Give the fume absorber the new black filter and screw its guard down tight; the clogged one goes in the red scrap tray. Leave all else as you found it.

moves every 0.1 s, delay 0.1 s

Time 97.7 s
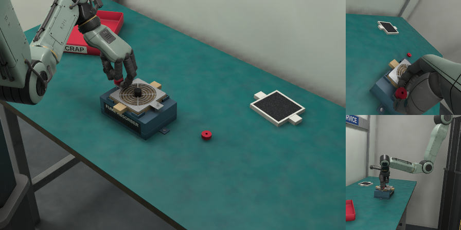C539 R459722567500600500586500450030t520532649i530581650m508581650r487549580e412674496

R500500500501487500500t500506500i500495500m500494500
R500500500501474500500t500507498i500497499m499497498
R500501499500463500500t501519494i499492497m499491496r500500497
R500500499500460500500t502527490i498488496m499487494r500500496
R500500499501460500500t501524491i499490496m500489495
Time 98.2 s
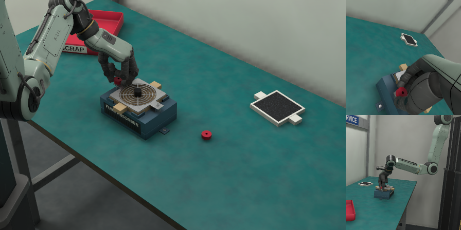C539 R458722567499600499600501493018t521538649i530575649m508575649r487549578e410677484

R501500499501462500500t501525491i499488496m500488495r500500497
R501499499501466500500t501524492r500500497
R501499499501468500500t501525491r500500497
R501499500501470500500r500500497
R501499500501471500500t501524492i498489497m499489496r500501497
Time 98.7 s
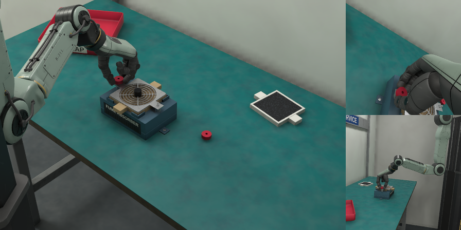C539 R458722567499600499586501552017t521538648i531575649m508575649r487549574e406678468

R501499500501472500500t500523492i498490497r500501497
R501499500501473500500m500490496r500501497
R501500500501473500500t500521493r500501497
R501500500501473500500t500520493i498491497m500491496
R501499500501472501500t500519494r500502498
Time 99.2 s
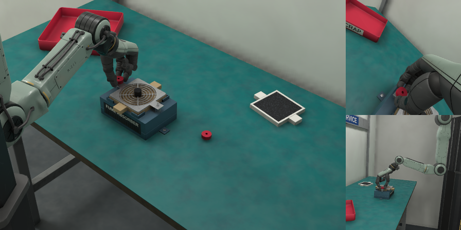C539 R459722567500600500543500590018t521538649i531575649m508575649r487550568e405678465

R501500500500471501500m499491497
R501500501500470500500
R501500501500467500500
R501500501500465501500
R501500501499462501500
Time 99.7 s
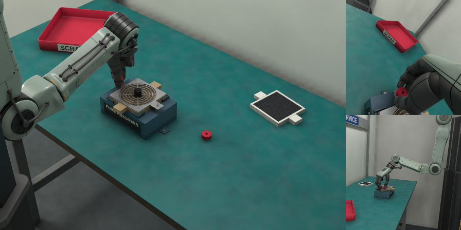C539 R459722567501600500485500599018t521538649i531575649m507575650r487552567e410678472

R501500501499459501500
R501500501500458501500t499518494i499492498m500492497
R501500501500457501500
R501500501499457501500
R500500501498459501500
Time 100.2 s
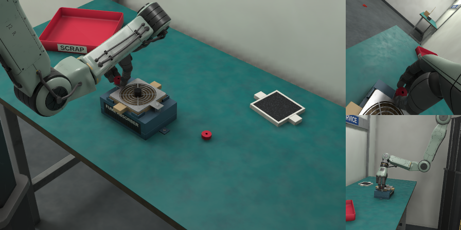C539 R459722567500600501425499566018t521538648i531575649m507575650r487552567e426674488

R500500501499474500500
R500500501499490500500
hold
Rt498517495
Rt498514496i499493498m500494497
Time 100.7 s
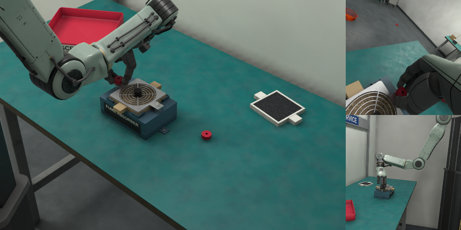C539 R459722567500600501405500532018t521538648i531575650m508575650r487552567e433670498

Rt499505498i499497499m500498499
R500500500500501500500t501500500i500501500m500501500
R500500500500502500500t500499500
R500500500500502500500i500501500m500501500
R500500500500507500500t500499500i500501500m500501500
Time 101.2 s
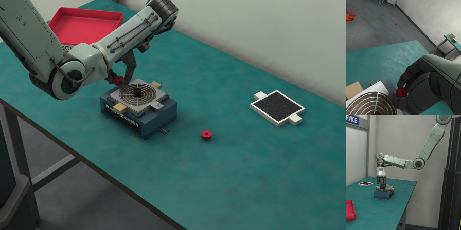C539 R459722567500600500406500533021t521536649i531577650m508577650r487552567e433670498

R500500500499514500500t500498500i500503500m500503500
R499500500500525500500t500495500i500506500m500504500r500499503
R499500499500536500500t499495500i500506500r500498506
R499500499500541500500i500503500
R499500499500542500500t499499500i500499500r500499507
